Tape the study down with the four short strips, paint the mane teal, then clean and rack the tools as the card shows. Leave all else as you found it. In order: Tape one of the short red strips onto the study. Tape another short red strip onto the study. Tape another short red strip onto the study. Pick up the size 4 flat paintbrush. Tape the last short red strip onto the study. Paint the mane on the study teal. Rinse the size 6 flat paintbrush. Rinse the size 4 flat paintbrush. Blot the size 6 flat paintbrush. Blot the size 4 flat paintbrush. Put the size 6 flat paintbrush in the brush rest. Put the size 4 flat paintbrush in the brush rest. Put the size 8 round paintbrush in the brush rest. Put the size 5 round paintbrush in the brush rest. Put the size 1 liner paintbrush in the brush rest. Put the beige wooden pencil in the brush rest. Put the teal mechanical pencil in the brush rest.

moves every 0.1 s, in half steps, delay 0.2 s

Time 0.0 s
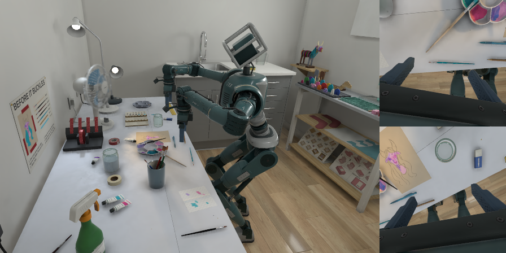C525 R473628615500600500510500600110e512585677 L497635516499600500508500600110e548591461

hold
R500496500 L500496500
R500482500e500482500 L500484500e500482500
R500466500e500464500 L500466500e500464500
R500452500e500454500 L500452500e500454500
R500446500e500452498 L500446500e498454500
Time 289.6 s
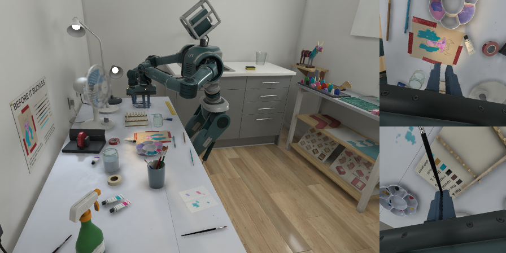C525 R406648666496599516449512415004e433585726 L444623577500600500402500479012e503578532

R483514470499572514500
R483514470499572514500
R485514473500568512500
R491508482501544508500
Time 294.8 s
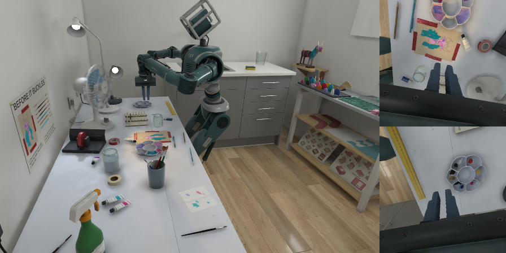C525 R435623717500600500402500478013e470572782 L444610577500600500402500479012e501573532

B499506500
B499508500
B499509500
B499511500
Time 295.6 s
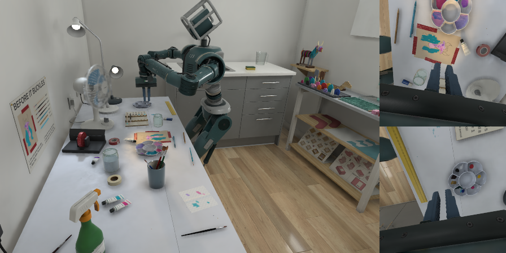C525 R437623711500600500402500478013e472572776 L445610572500600500402500479012e503573526

B498519500
B498521500
B498522500
B498523500
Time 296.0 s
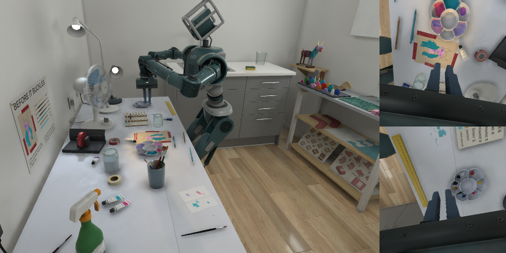C525 R439623703500600500402500478013e475572767 L448610564500600500402500479012e506573517

B498525500
B498526500
B498528500
B498529500
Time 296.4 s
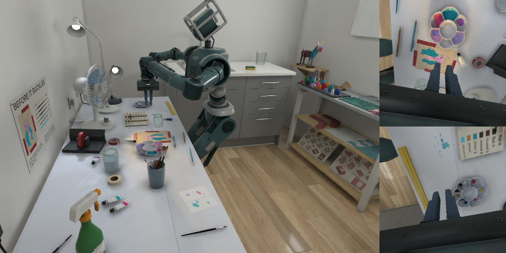C525 R443623693500600500402500478013e478572757 L451610554500600500402500479012e509573507

B498530500
B497531500
B497533500
B497534500
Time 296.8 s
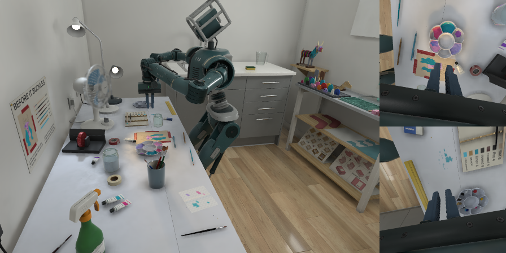C525 R446623681500600500402500478013e482572745 L454610542500600500402500479012e513573495

B497535500
B497535500
B497536500
B497537500
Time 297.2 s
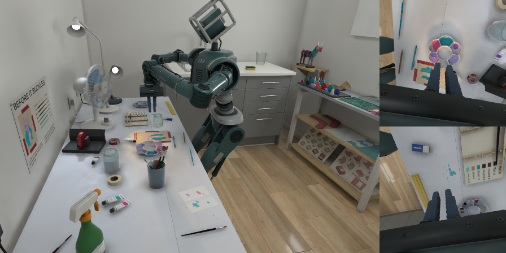C525 R451623667500600500402500478013e486572731 L459610528500600500402500479012e517573481

B497538500
B497539500
B497540500
B497540500
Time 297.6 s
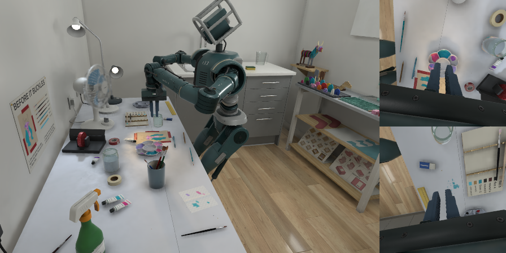C525 R455623652500600500402500478013e491572716 L464610513500600500402500479012e522573465

B497540500
B497541500
B496542500
B496542500
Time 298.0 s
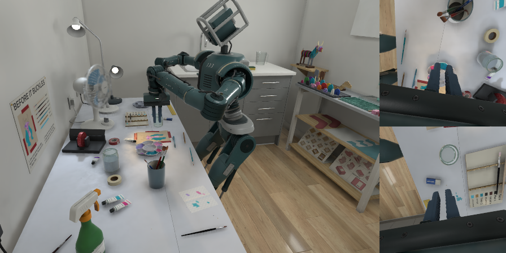C525 R460623636500600500402500478013e496572699 L469610496500600500402500479012e527573449

B496542501
B497542501
B497542500
B497542499
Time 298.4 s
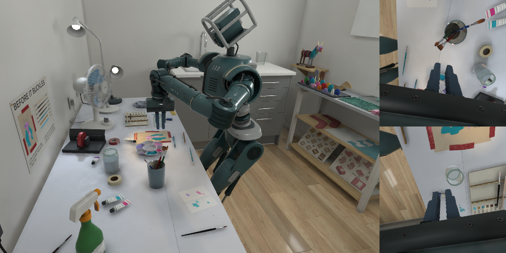C525 R466623619500600500402500478013e501572682 L474610479500600500402500479012e533573432

B496542500
B496542500
B497542500
B497542500
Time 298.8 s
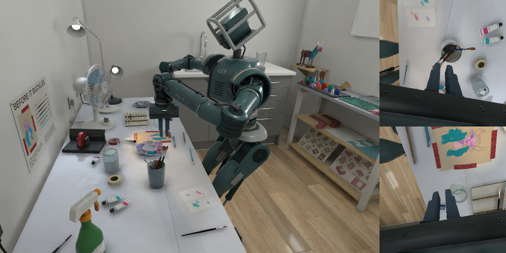C525 R471623601500600500402500478013e507572665 L480610462500600500402500479012e538573415

B497541500
B496541500
B496541500
B497540500
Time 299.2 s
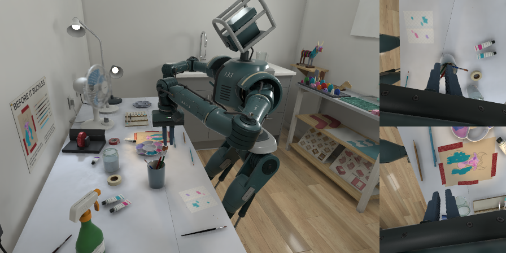C525 R476623584500600500402500478013e512572648 L485610445500600500402500479012e543573398

B497539500
B497538500
B497538500
B497537500
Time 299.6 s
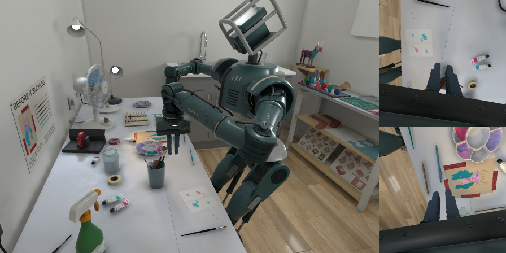C525 R481623568500600500402500478013e517572632 L490610429500600500402500479012e548573382

B497536500
B497535500
B497535500
B497534500
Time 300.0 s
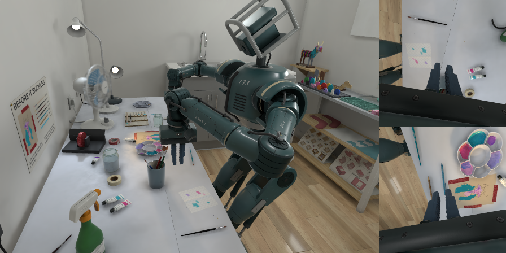C525 R486623553500600500402500478013e522572617 L495610414500600500402500479012e553573367

B497532500
B498531500
B498530500
B498528501
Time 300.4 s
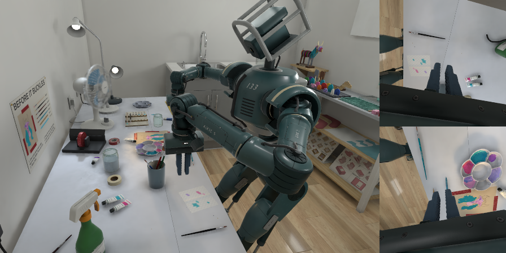C525 R491623540500600500402500478013e526572604 L499610401500600500402500479012e557573354

B498527501
B498526500
B498525499
B498523500
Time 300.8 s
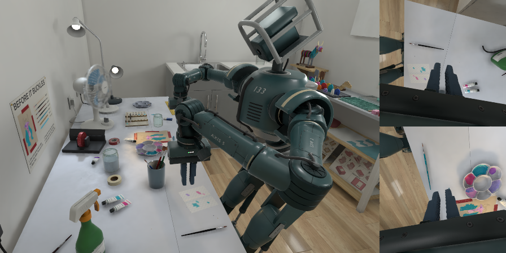C525 R494623528500600500402500478013e529572593 L503610389500600500402500479012e560573343

B498521500
B498520500
B498519500
B499517500
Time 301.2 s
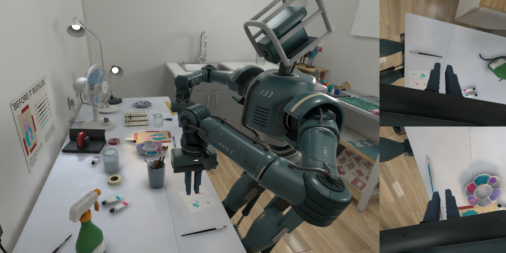C525 R497623519500600500402500478013e532572584 L505610380500600500402500479012e563573334

B499515500
B499513500
B499512500
B499511500
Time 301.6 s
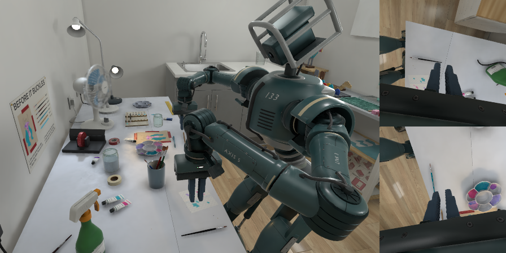C525 R499623513500600500402500478013e534572578 L507610373500600500402500479012e565573327

B499509500
B499507500
B500505500
B500503500
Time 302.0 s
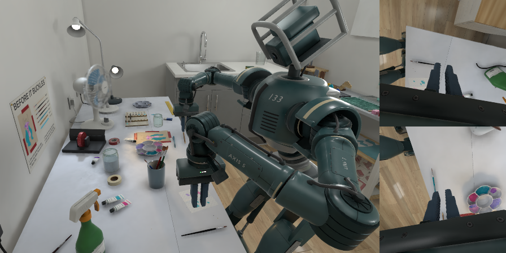C525 R500623508500600500402500478013e535572574 L509610369500600500402500479012e566573324

B500502500
hold
hold
hold
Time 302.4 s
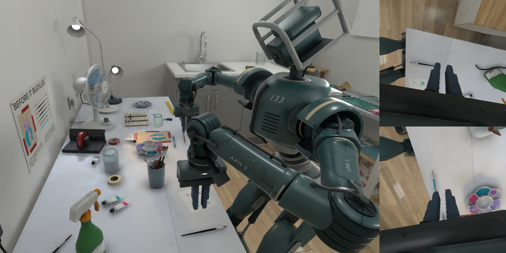C525 R501623507500600500402500478013e535572573 L509610368500600500402500479012e567573323

R506512456500480500510 L500476500
R512524411500460500500 L500452500e496464499
R514530389500452500500 L500440500e498446502
R514530391500452500500 L500446500e502444500
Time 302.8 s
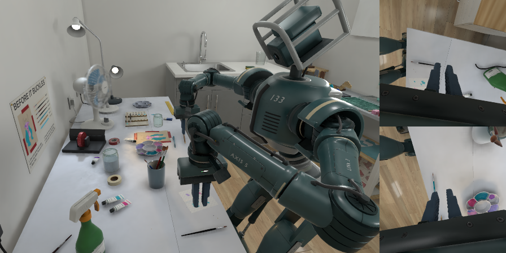C525 R502625498500600500406500465023e528575568 L509605368500600500402500479012e566570323

R516528393500452500500 L502466500
R514528393498452500500
R514528391498452502500 L500498500
R514530391498452502500e447522393
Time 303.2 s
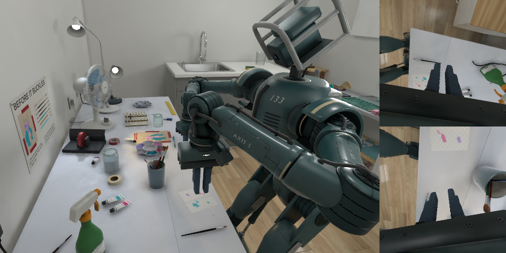C525 R505631475500600501424501435023e511583549 L509598368500600500402500479012e566563323

R514530391500452500500
R514528393500452500500
R514530393498452500500
R514530393498452502500
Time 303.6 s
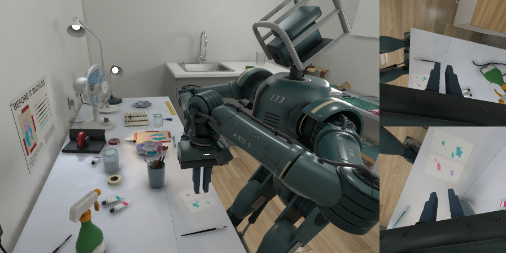C525 R508638452500600501452501412023e501588525 L509598368500600500402500479012e566562323

R514530393498452502500
R514528391498454502500
R514528393498454500500
R512528390498452500500
